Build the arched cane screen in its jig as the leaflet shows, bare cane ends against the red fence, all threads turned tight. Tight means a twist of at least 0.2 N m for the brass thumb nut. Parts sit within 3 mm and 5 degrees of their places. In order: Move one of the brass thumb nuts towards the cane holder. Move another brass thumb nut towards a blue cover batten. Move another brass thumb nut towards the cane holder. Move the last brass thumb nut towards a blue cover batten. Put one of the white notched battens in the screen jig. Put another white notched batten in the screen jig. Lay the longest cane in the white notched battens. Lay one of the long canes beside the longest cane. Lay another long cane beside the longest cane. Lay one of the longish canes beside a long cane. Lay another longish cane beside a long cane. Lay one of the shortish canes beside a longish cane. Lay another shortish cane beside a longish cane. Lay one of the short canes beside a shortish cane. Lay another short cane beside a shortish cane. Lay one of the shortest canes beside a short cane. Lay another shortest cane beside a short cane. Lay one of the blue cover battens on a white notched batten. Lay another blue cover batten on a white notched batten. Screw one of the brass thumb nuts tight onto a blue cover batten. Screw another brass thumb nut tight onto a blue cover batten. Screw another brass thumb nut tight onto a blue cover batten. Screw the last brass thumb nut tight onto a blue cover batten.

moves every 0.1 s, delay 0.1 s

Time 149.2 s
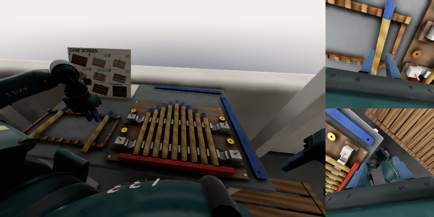C542 R585574272500600501569501427061e633534215 L425589333500600500599500487027e374541278 E522542

hold
L500504500
L501510501500499500500
L501517501
L501522501
L501524500
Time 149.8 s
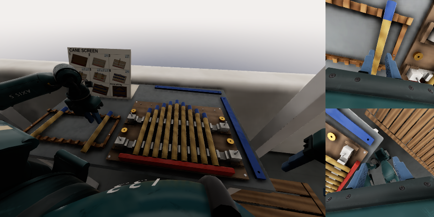C542 R585574272500600501569501427061e633534215 L425594333500600500599500488027e374541278 E522542

L500522500
L500517500500500500500
L500512500
L500506500
L500502500
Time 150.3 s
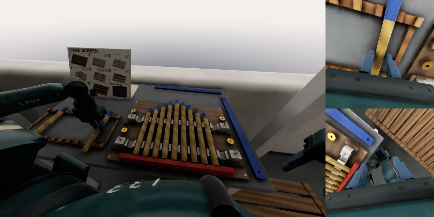C542 R585574272500600501569501427061e633534215 L425603333500600500599500488027e374540279 E522542

hold
L500500500500500500473
hold
hold
hold
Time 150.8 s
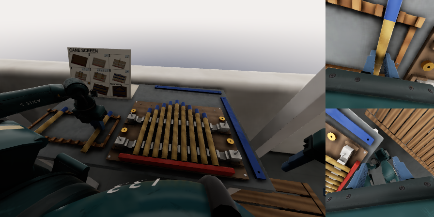C542 R585574272500600501569501427061e633534215 L425604333500600500599500488020e374540279 E522542

hold
hold
L500493500e501503499
L501485500e501503500
L502471500e500502500
L507462500e502500506
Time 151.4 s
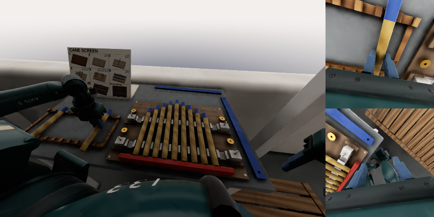C542 R585574272500600501569501427061e633534215 L426597333500600500599500488020e374541278 E522542

L525462498
L545470496
L558484494
L564495493
L566500492
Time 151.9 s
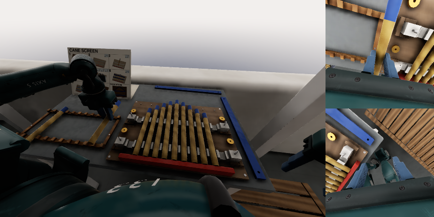C542 R585574272500600501569501427061e633534215 L449585331499600500599501488020e382537297 E522542

L566500493e542484553
L567500493e549483551
L566500493e556486547
L566501493e560488541
L567501494
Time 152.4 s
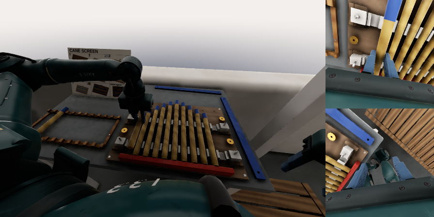C542 R585575272500600501569500427061e633535215 L484585327499600500599501488020e409529323 E522542

L567500494
L567501494
L567501494
L567501494
L567500494e566497502
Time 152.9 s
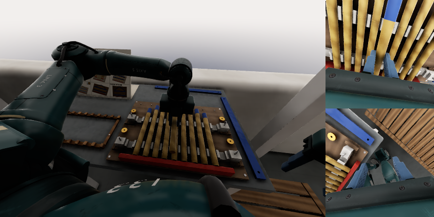C542 R585574272500600501569501427061e633534215 L519585323499600499599501488020e445527334 E522542

L567500494e565498496
L567501494e566500490
L565503495
L556510496
L543518497501501499500
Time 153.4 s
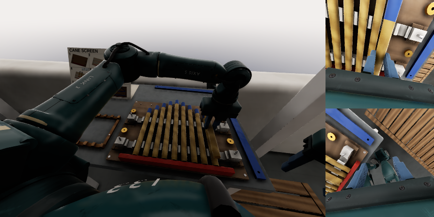C542 R585574272500600501569501427061e633534215 L553587319499600499599501488020e478528328 E522542

L525520500
L511516502
L503509503
hold
hold
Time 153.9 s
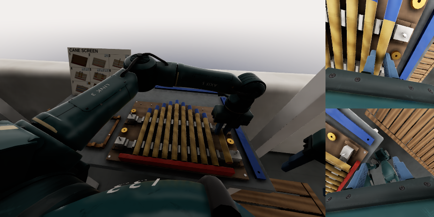C542 R585574272500600501569501427061e633534215 L560593319500600500599500487020e485532325 E522542

hold
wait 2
L500504500499499500500
L499509500498499500500
L499513500
L500513500
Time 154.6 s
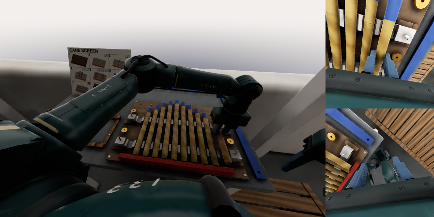C542 R585574272500600501569501427061e633534215 L559596319500600498599500488020e485534326 E522542

L500511498
L500508498
L500505497
L500502496
hold
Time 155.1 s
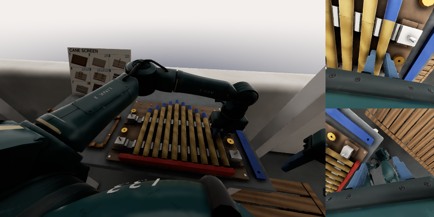C542 R585574272500600501569501427061e633534215 L559600318500600499599500488020e485536326 E522542

L499501498499500501510
L499501499499500501507
hold
L500500500
hold
hold
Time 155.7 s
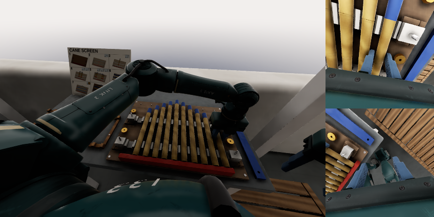C542 R585574272500600501569501427061e633534215 L559600317499600498599501488027e485536326 E522542

L500493500
L499485500
L494472501
L485465502
L464472505
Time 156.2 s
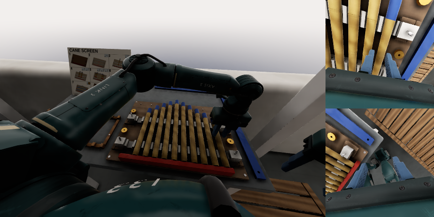C542 R585574272500600501569501427061e633534215 L556590317499600498599501488027e482530327 E522542

L445486507
L434497508
L432500508500500500500
L432501508
L432501508
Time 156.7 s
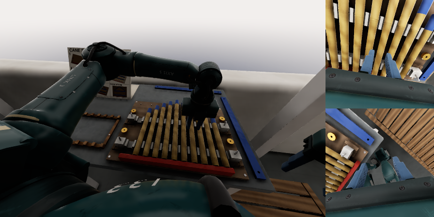C542 R585574272500600501569501427061e633535215 L524586321500600499599500488027e449528334 E522542

L431501508
L431501508
L432501508e431503479
L432501508e434504472
L432501508e435507465
